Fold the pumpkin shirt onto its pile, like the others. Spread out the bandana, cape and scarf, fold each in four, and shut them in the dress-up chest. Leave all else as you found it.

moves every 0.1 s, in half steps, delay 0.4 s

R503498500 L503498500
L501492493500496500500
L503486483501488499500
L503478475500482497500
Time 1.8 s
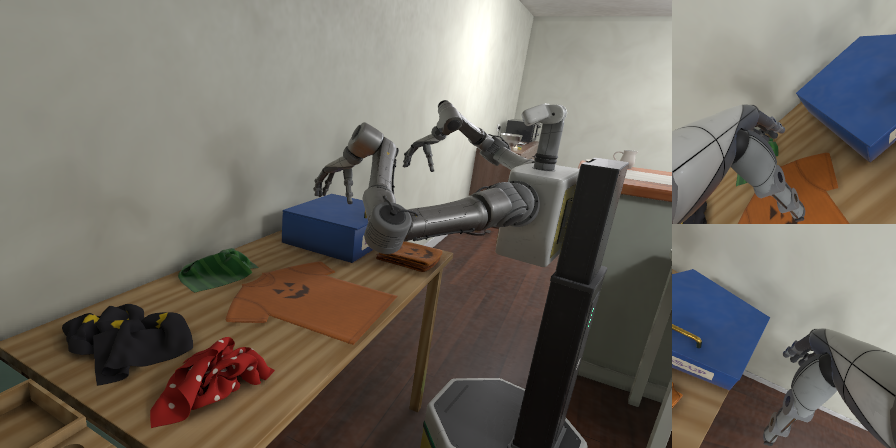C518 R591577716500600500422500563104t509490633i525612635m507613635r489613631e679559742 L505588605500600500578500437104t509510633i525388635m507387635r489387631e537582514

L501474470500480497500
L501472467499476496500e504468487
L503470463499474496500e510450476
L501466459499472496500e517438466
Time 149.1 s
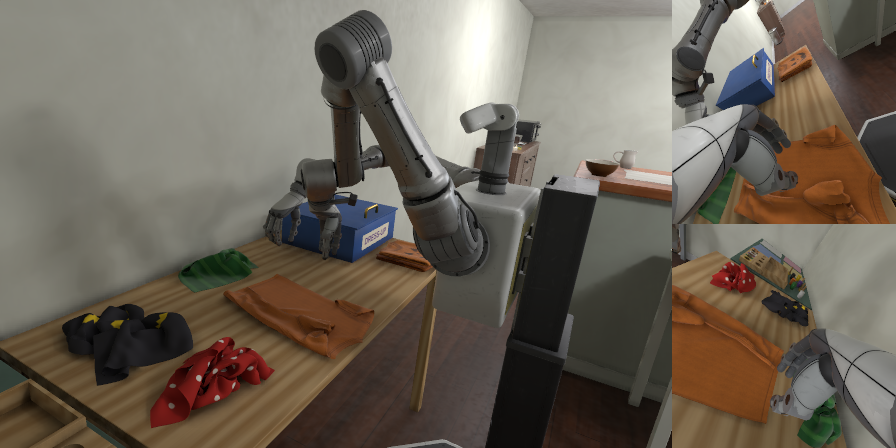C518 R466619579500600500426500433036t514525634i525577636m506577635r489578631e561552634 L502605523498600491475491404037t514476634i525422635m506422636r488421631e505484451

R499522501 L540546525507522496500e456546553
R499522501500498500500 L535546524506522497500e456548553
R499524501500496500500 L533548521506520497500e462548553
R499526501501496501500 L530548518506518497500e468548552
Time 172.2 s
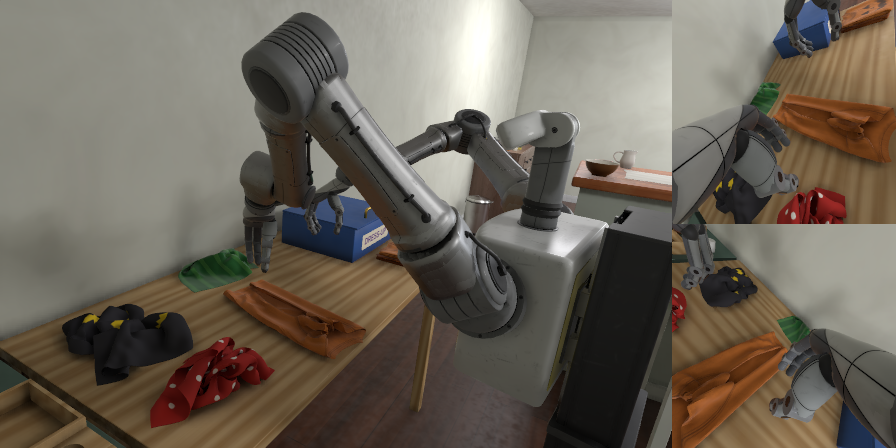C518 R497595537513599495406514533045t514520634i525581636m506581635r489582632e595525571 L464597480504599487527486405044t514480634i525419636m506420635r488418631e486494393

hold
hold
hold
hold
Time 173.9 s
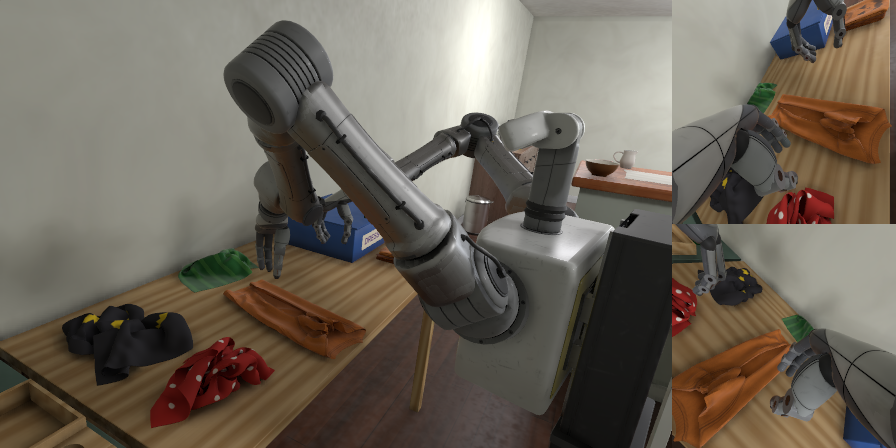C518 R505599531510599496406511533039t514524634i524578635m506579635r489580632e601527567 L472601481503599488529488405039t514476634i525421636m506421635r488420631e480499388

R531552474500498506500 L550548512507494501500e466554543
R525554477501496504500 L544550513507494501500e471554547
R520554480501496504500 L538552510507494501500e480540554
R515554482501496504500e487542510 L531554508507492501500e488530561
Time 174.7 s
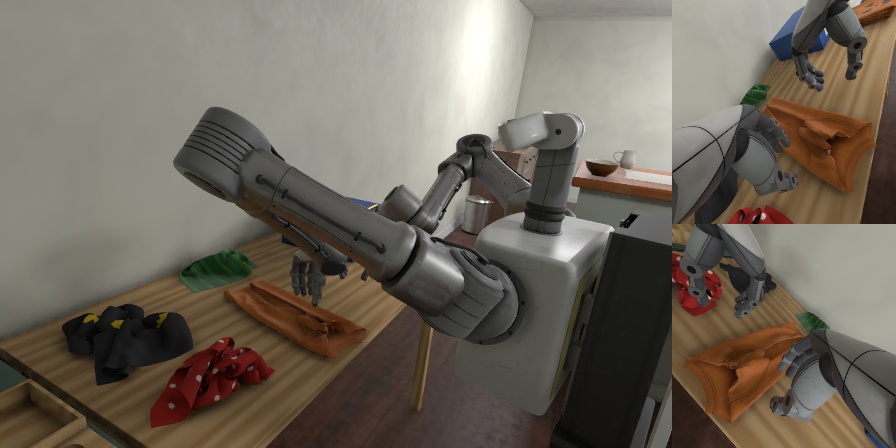C518 R518620520502600499404502528039t514523634i525578635m506578635r489580632e603543574 L493620488500600497539497408040t514477634i525421636m506421635r489421631e462524400

R496554484 L511554503
R496544487 L508546500501500501500
R499532490501500501500 L506534500
R500518494 L503518500
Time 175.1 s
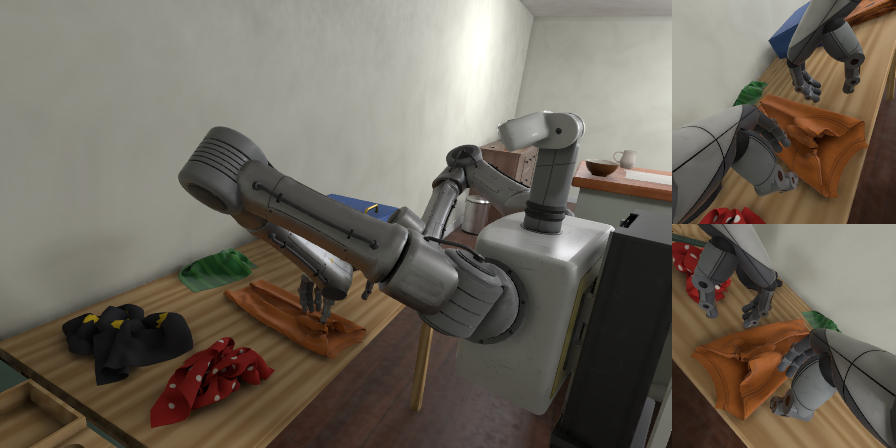C518 R519633517500600500404500527039t514523634i525579635m506578635r489580632e598552575 L498633489500600501542501409040t514477634i525421636m506421635r489421631e459533411

hold
hold
hold
R503500497t500503500i500497500m500497500r500496500 L503502497t501497500i500503500m500503500r500503500
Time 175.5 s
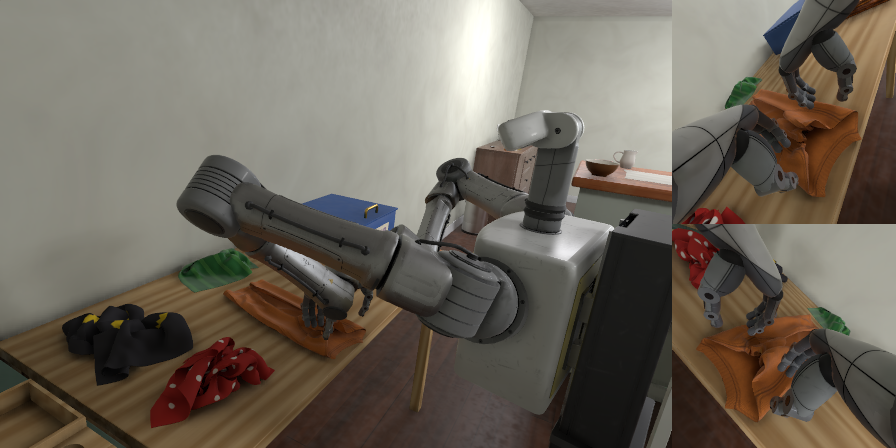C518 R518643515499600501404499527039t514523634i525579635m506578635r489580632e593561575 L500643490499600501542501409040t514477634i525421636m506421635r489421631e456543416

R503504497t500504500i500498500m500499500 L504506496t500495499i500503499m500501500
R504510496t501514497i500493499m500496499 L504510496t501487497i500508498m500503499
R506512494t500501500i500499500m500499500 L506512497t500499500i500501500m500502500
R507514493t500505499i500497500m500498500 L507514496t500496500i500503500m500502500
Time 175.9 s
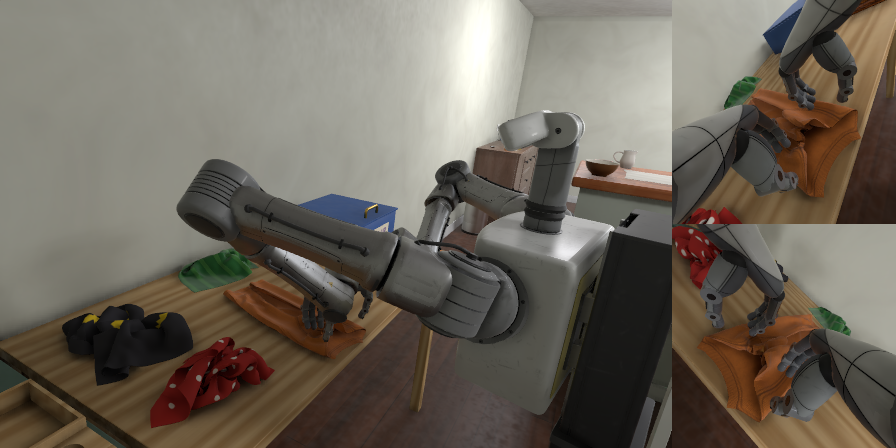C518 R518643514498600501404498526039t514523634i525578635m506578635r489579632e593562575 L500644490499600501542502409040t514477634i525421636m506421635r489421631e456544416

R507516493499500501500t499494502i500502501m500500501 L508514494t499506502i500497501
R506518491 L508516494
R506516491 L508518494t499504500
R507516493 L506516494e497512506
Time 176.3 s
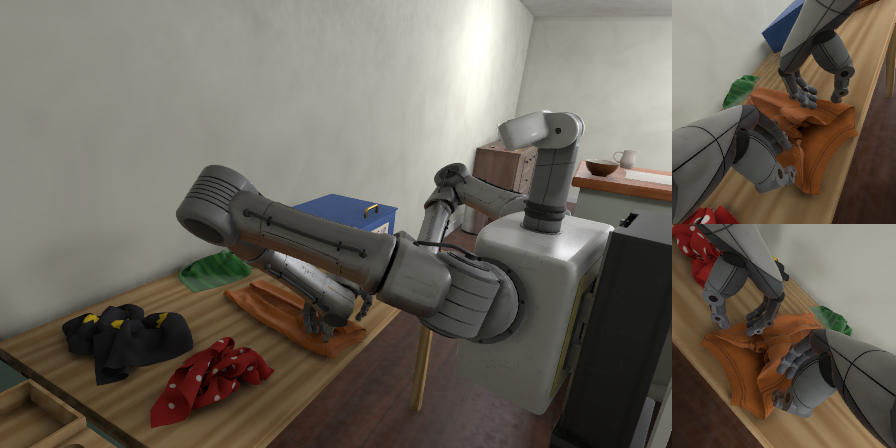C518 R519646514498600501404498527028t515530633i525574635m506575635r489576632e593564575 L500646490499600501542501409028t515470633i525426635m506424635r489424631e456547417

R506514494 L506514494
R504510496 L506510497
R504508496 L506508497500502500500
hold
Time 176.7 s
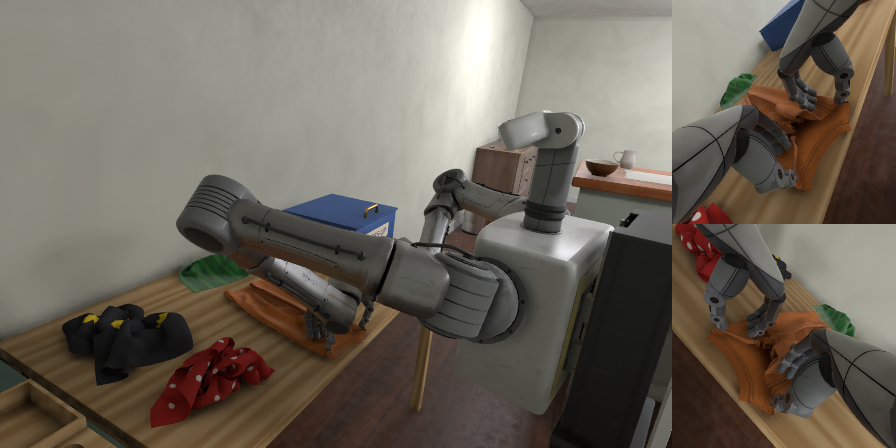C518 R520650512498600500404498527033t515526634i525575636m506575635r489576632e593569575 L502650489499600501542502409033t515474634i525424635m506425635r489424631e455551418

hold
hold
hold
R501500499 L501502499
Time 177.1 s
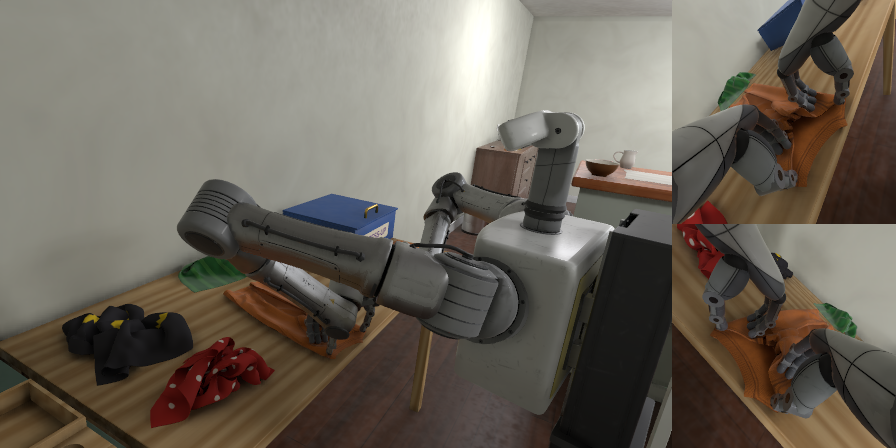C518 R521652512498600500404498527033t515526635i525575636m506575635r489576632e592571575 L503652488499600501541501409033t515474634i525424635m506425635r489424631e455553419

R501502499
L501502499
L500502500
R501500499
R501502499 L501502499
hold
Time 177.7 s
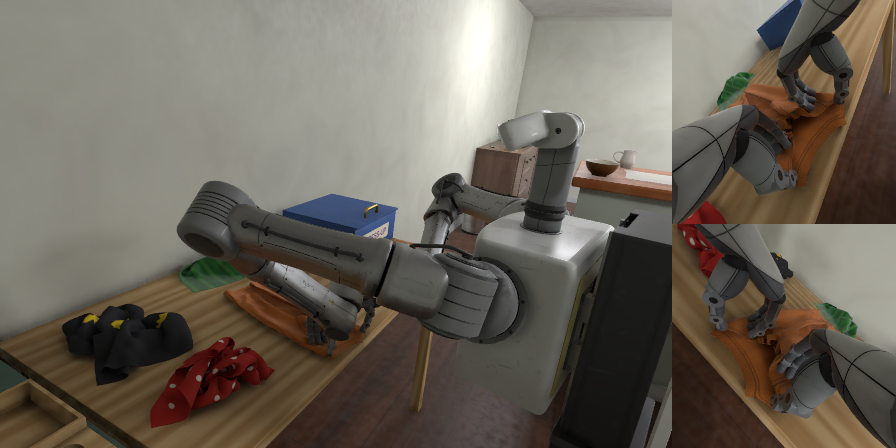C518 R521652512498600500404498527033t515526635i525575636m506575635r489576632e592572575 L503653488499600501541501409033t515474634i525424635m506425635r489424631e455554419

L501502499
R501502499 L501504499
hold
Li501500500m500499501
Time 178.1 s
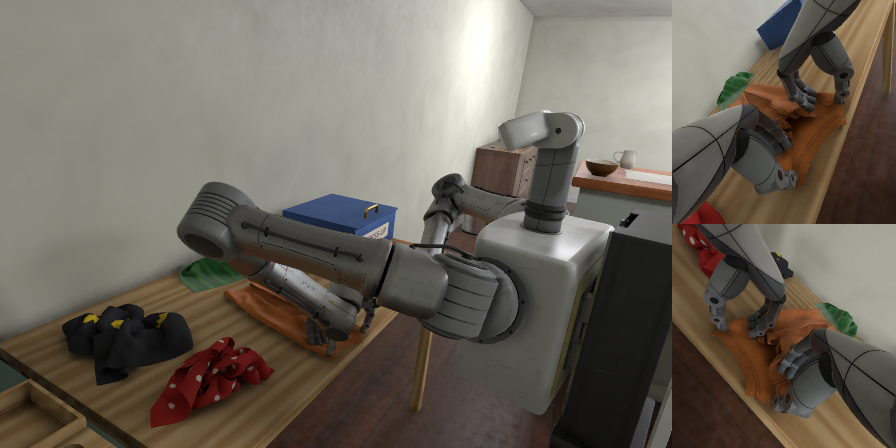C518 R521653512498600500404498527033t515526635i525575636m506575635r489576632e592572575 L502653488499600501541502409033t515474634i525424635m506425635r489424631e455554419

L501502499500500500500
Rm500501500
Ri501500500
R500500500t501505500i500496500m500497500r500496500 Lt500498500i500502500m500503500r500503500
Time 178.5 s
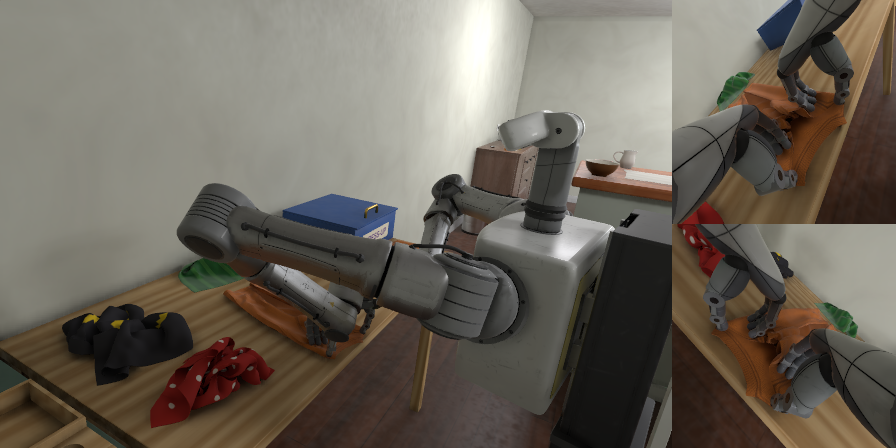C518 R521653512498600500404498527033t515526635i524575636m506575635r489576632e592573575 L502653488499600502541502409033t515474634i525425635m506425635r489424631e455555419

R497502500t501506500i500494500m500495500r500494500 L499502501t501496500i500504500m500505500r500505500
R494502500t501506500i500494500m500495500r500494500 L499504504i500504500r500505500
R494502500t501505500i500494500m500495500r500494500 L499504504t501496500i500504500m500505500r500505500
R496502501t501505500i500494500m500495500r500494500 L500504503i500504500m500505500r500505500
R497504500t501505500i500494500m500495500r500494500 L500504503t500497500i500504500r500505500
R497504500t501505500i500493499m500495500r500494499 L499504501t501497500i500504500m500504500r500505500
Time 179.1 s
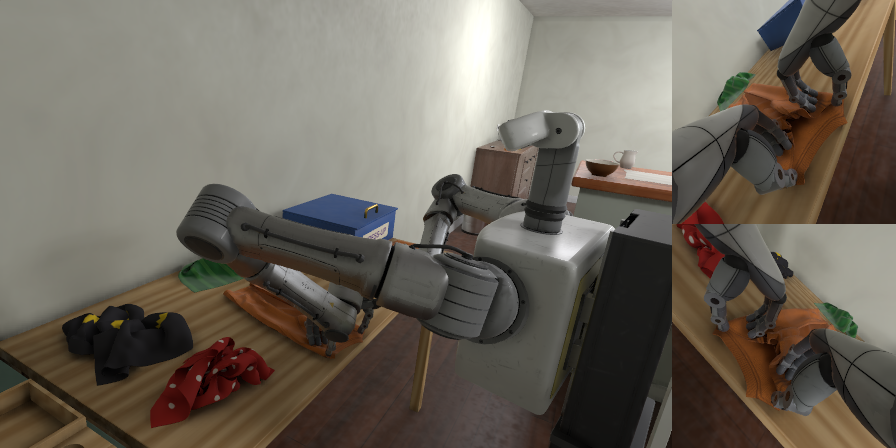C518 R520653512498600500404498527025t515531635i525571636m506572635r489571632e592573575 L502653489499600502541502409027t515472634i525428635m506428635r489427631e455555419

Rt501505500i500493499m500495500r500494499 L500504500t501496500i500503500m500504500r500505500
Rt501505500i500494500m500495500r500494500 Lt501496500i500503500m500504500r500505500
Rt501506500i500495500m500495500 L500506497t501496500i500503500m500504500r500505500
Rt501506500i500494500m500495500r500495500 Lt501495500i500503500m500504500r500505500
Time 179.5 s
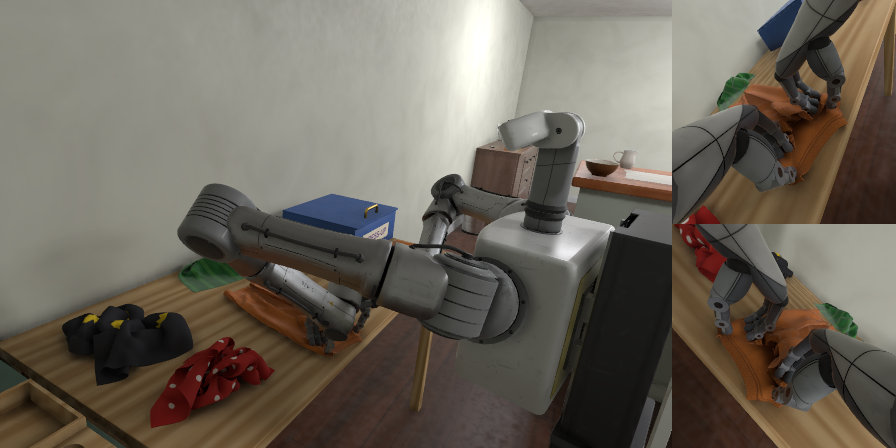C518 R519653512497600500404497527013t516536635i525565636m506566635r489564632e592573574 L502653490499600502541502409019t515469634i525433635m506434635r489433631e455555419

Rt501506499i500493499m500495500r500494500 Lt501495500i500504500m500504500r500506500
Rt501508499i500498499m500494500r500494500 Lt501494500m500504500r500506500
Rt501506498i499496498m500499499 Lt501494499i500504500m500505500r500506500
Rt503521493i497488496m500495497 Lt501493499i500504500m500505500r500505499
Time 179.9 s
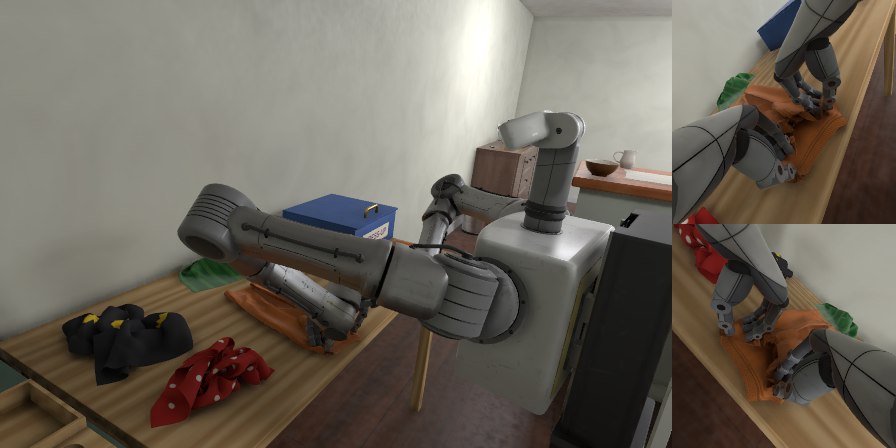C518 R518653512497600500404497527003t517541635i525559636m506560635r489557632e591573574 L502653490499600502541502409013t516466634i525436635m506438635r489439632e455555419

Rt505536483i495479491m499490494 Lt501493499i500505500m500505500
Rt507547474i493472487m499486493 L501506496t501494500i500505500m500505500
Rt507547474 L501506496t501494500i500506500m500506500
Rt507546474 Lt501494499i499506499m500500499
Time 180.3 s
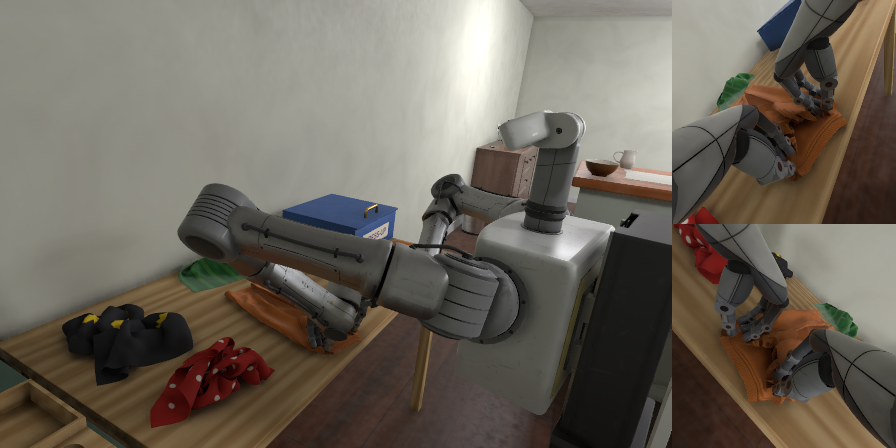C518 R518653512497600500404497527001t517541636i526558636m506559636r489552632e591573574 L502653490499600502541502409005t516462635i525439635m506442635r489446632e455555419

Rt507546474i493474486m500486493 Lt501492499i499506498m500499499
Rt507546474 Lt501491497m500504498
Rt507546474 Lt503476490i497512495m499510497
Rt506545474 Lt505463480i495519491m499514494
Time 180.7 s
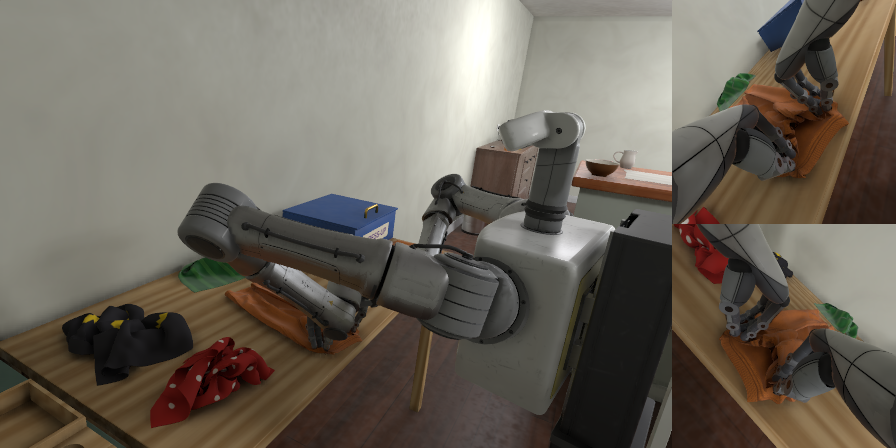C518 R519653512498600500404497527000t517543635i526556636m506559635r489552632e591573574 L502653490499600502541502409000t517458635i526444636m507446636r489448631e455555419

Rt506545474 Lt506459476i493523488m499514493
Rt506545474 Lt505461476
Rt506545474 Lt505462477i493525487
Rt506545474 Lt505463477
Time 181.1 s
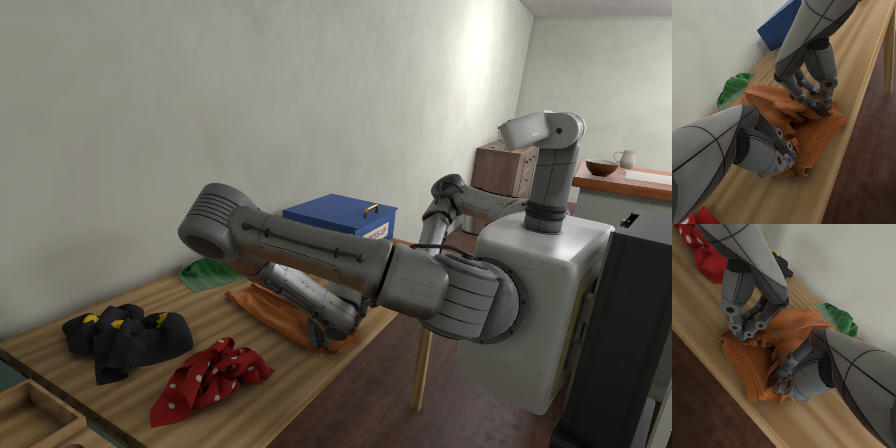C518 R519653512498600500404497527000t517544635i526556636m509559635r489551632e591573574 L502653490499600502541502409000t518453634i526446635m506448635r489449631e455555419

Rt506545474 Lt505464478m500502498
Rt506545474 Lt505464478
Rt506545474 Lt505464478m500502499
R501502499t506545474 L500502500t505464478
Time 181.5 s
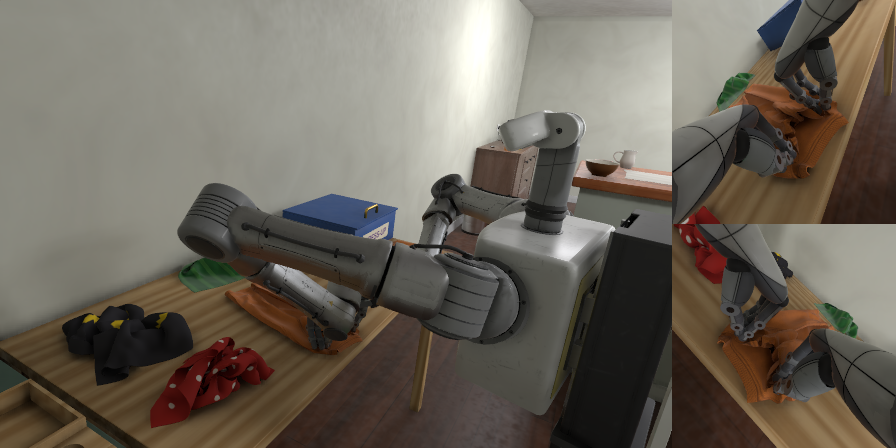C518 R519653512498600500404498527000t517544635i526556636m509559635r489551632e591573574 L502653490499600502541502409000t519449633i526445636m505458630r489449631e455555419

R501496499t506545474 L500498500t505464478
R500490500499498499500t506545474 L500492500t505464478
R500486500t506545474 L499486499t505464478
R500480500500500497500t506545474 L499480499499498499500t505465478
